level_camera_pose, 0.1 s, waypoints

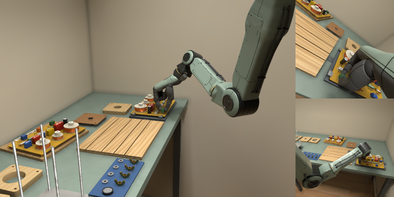R 66 452 1275, -2 100 0, -93 -2 37, 1, tips 19 42 149, 22 69 151, 8 54 76, -14 51 67. Camera 503, 0 30 95, 100 1 0
R516613569498600500407498537001t500500500i500500500m500500500r500500500

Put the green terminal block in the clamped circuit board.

R516613569498600500407498538000t501510496i502489497
